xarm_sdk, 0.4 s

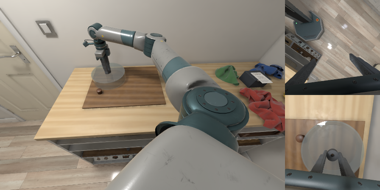R 722 -411 90, 0 0 -100, 60 -80 0, 41. L 379 423 272, 0 0 -100, 0 100 0, 128. Base. Head -51 49. Camera 105 -60 572, 42 -51 -75, -77 -64 0
right.set_servo_cartesian([722.3, -410.8, 90.3, -179.8, 0.1, 36.5])
right.set_gripper_position(271)
left.set_servo_cartesian([378.8, 423.3, 272.1, -179.9, -0.1, -179.9])
left.set_gripper_position(850)
base.move(0.0, 0.0, 0.0)
head.move(-50.5, 48.6)

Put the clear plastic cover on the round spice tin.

right.set_servo_cartesian([709.0, -419.3, 99.1, -179.9, 0.2, 36.5])
right.set_gripper_position(206)
left.set_servo_cartesian([379.2, 423.3, 272.0, -180.0, 0.0, -179.9])
